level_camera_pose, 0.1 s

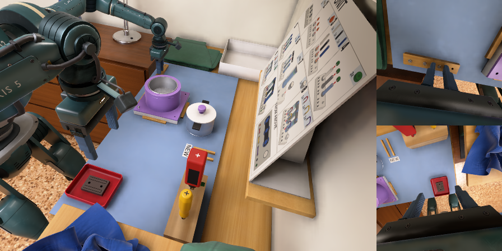R -151 362 307, 1 100 0, -27 0 -96, 76. L -96 611 971, -1 100 1, -28 1 -96, 20. Base. Camera 654, 5 71 70, 100 -7 0
R462590327501600500473500404076 L476653493499600501472501404020 B500500500

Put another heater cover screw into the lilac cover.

L476655493499600501472501404020
